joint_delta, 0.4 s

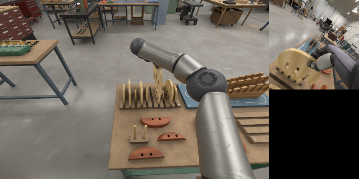R joints 113 13 64 58 -108 -103 128, 640 -160 299, 29 -18 -94, 0 -98 19, 7, tips 12 26 104, 21 46 105, 5 46 105, -8 35 47. Torso joints 836. Base. Camera 132 -3 650, 69 -2 -72, -3 -100 0

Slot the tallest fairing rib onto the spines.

R555626462552484549426493t502517495i498491496m500492496r500501500 B500500500
